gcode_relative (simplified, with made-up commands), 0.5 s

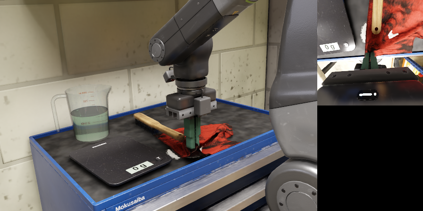R 368 23 49, 0 0 -100, 16 -99 0, 3. Camera -206 386 343, 86 -42 -28, -45 -89 -6

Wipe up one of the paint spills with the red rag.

G91 G1 X0.0 Y0.0 Z0.0 A0.0 B0.0 C0.0 S5.7
